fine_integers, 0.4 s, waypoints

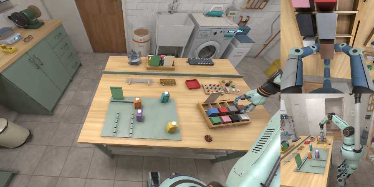R 447 -415 73, -1 4 -100, 94 -35 -2, 42, tips 0 -30 146, 25 14 146, -25 13 146. Base. Camera 47 214 683, 62 3 -78, 5 -100 0
44680,-41534,7350,-25549,-17693,-228,4188,0,-2991,14601,2516,1412,14640,-2463,1346,14577,0,0,0

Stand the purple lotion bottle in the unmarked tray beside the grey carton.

44700,-41526,7315,-25551,-17685,-228,5099,0,-3308,14598,2940,1668,14639,-2947,1717,14678,-7,-19,0
